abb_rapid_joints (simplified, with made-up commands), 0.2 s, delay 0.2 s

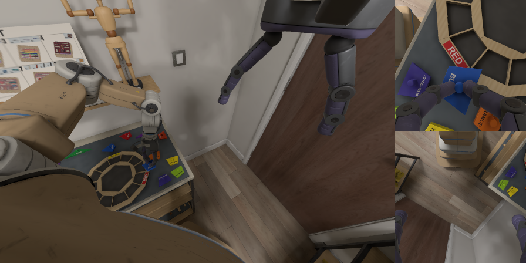R joints 151 -17 -137 55 77 99 -148, 283 24 530, -1 0 -100, 0 100 0, 126, tips 0 -74 146, 0 74 147. L joints 92 50 -125 96 -73 12 39, 265 408 86, -36 3 -93, 8 100 0, 7, tips 0 11 146, 0 -13 146. Torso joints 601. Base. Camera 88 41 651, 61 34 -72, 48 -88 0
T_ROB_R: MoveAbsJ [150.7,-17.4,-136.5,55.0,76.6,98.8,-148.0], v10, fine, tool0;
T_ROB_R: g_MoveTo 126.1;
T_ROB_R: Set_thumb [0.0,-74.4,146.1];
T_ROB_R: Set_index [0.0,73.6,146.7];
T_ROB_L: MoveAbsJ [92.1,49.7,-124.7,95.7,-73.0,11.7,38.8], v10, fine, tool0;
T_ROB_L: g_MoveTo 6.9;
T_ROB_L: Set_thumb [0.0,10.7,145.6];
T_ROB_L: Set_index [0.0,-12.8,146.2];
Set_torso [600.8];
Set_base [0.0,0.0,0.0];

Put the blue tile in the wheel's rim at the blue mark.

T_ROB_R: MoveAbsJ [150.6,-17.1,-136.4,55.0,76.4,99.1,-148.3], v10, fine, tool0;
T_ROB_L: MoveAbsJ [93.7,76.7,-124.4,104.0,-70.8,12.4,58.1], v600, fine, tool0;
T_ROB_L: g_MoveTo 0.0;
T_ROB_L: Set_thumb [0.0,0.4,141.1];
T_ROB_L: Set_index [0.0,1.8,140.0];
Set_torso [599.8];
